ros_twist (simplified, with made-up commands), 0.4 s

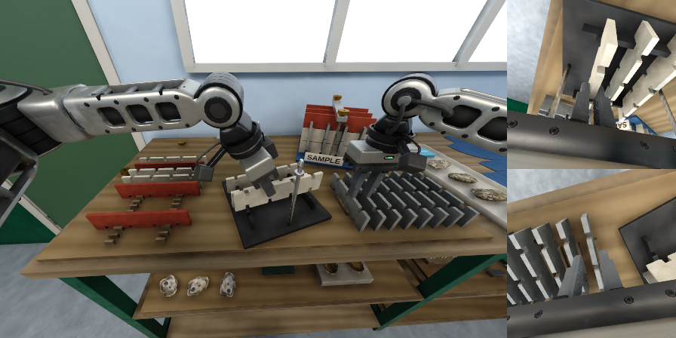R 455 -183 941, 0 1 -100, -22 98 1, 24. L 406 28 962, 20 -34 -92, 87 50 0, 8. Base. Head 10 36. Camera 127 14 1212, 80 14 -58, 17 -99 0

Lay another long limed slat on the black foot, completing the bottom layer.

right_twist: {linear: {x: 0.000, y: 0.000, z: 0.000}, angular: {x: 0.00, y: 0.00, z: 0.00}}
right_gripper: {position: 0.024}
left_twist: {linear: {x: -0.001, y: -0.012, z: -0.018}, angular: {x: 0.00, y: 0.00, z: 0.00}}
left_gripper: {position: 0.000}
cmd_vel: {linear: {x: 0.000, y: 0.000}, angular: {z: 0.000}}
head: {pan: 0.00, tilt: 0.00}
